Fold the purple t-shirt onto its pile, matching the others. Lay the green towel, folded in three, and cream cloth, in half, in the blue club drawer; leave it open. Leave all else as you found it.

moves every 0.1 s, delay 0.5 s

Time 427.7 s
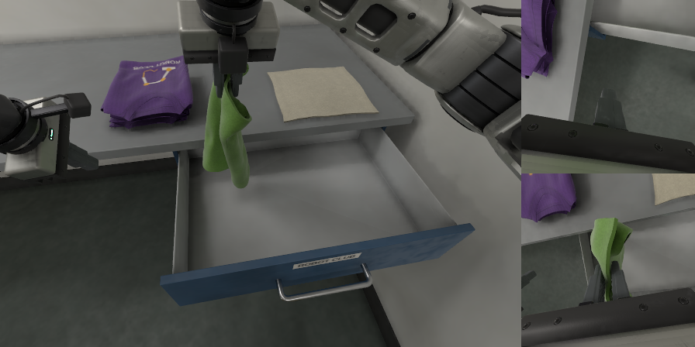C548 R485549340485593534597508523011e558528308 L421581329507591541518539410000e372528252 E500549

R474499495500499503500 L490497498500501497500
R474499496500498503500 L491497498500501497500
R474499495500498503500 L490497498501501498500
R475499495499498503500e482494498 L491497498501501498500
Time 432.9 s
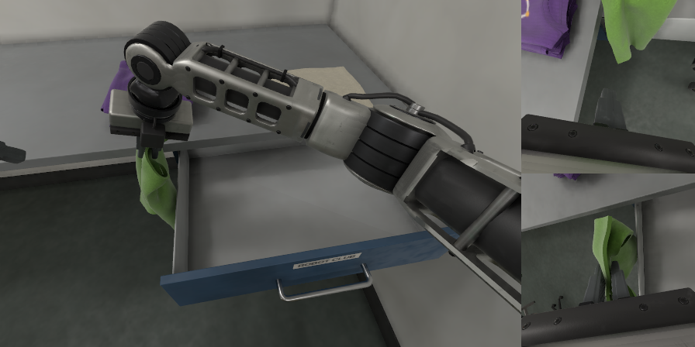C548 R447579334457589515588537528011e536546302 L399572324531585543518539410000e370525229 E500549

R515507504498499502500
R516507503498500502500
R516508503498500501500
R516508503498500501500
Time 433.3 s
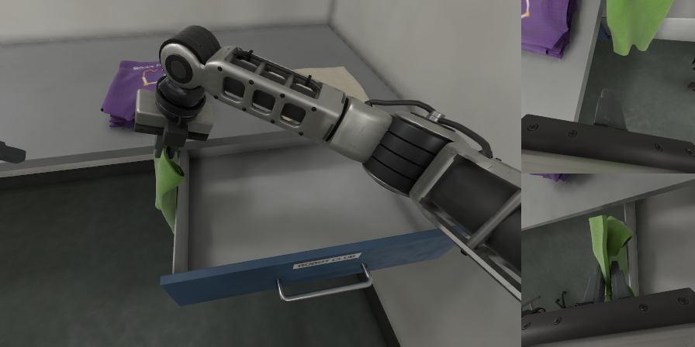C548 R454581336454588511587541527011e543548303 L399572324531585543518539410000e370525229 E500549

R515507504
R516508504498500501500
R516508503
R516507503498500502500
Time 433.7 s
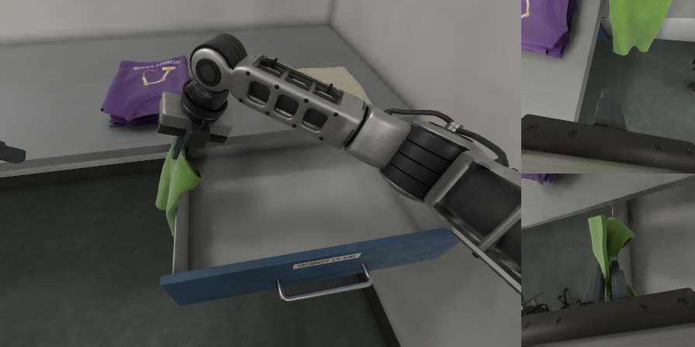C548 R461584337452588509586544526011e550551303 L399572324531585543518539410000e370525229 E500549

R515507504
R515508504
R515508503499500500500
R516508503
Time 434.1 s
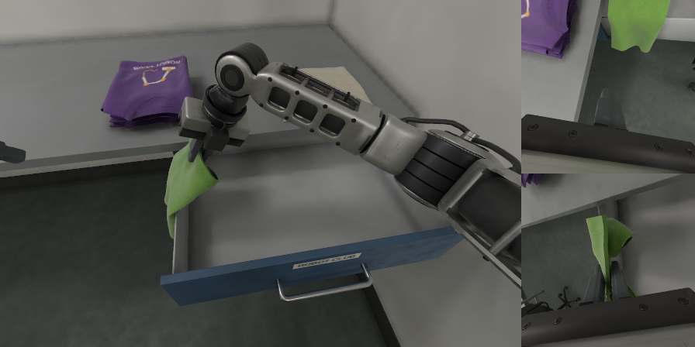C548 R467587339452587506585545525011e555554302 L399572324531585543518539410000e370525229 E500549

R516508503499500499500
R515508503499500499500
R515508504498500499500
R516508504e511499498
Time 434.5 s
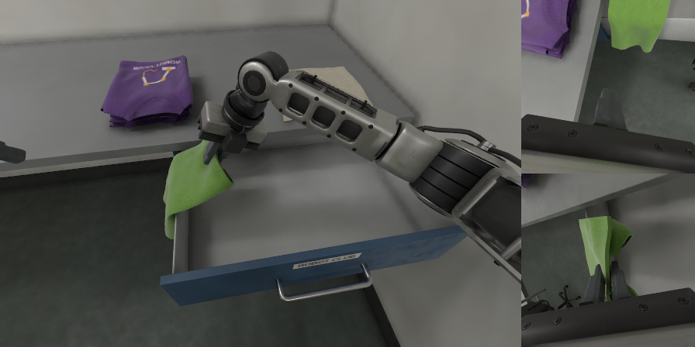C548 R474591340450587505585547525011e561557301 L399572324531585543518539410000e370525229 E500549

R515507503
R509504502
hold
hold
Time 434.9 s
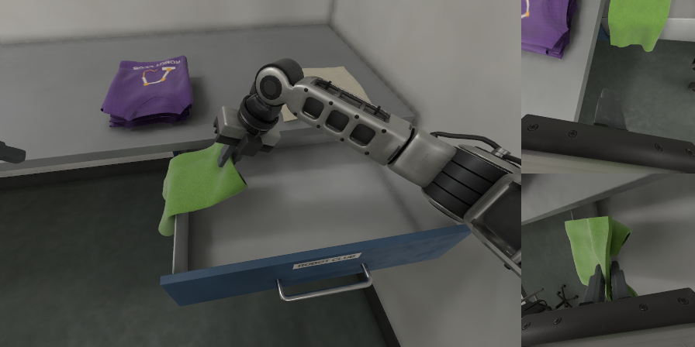C548 R481594342452587504585546524011e565558300 L399572324531585543518539410000e370525229 E500549

hold
hold
hold
hold
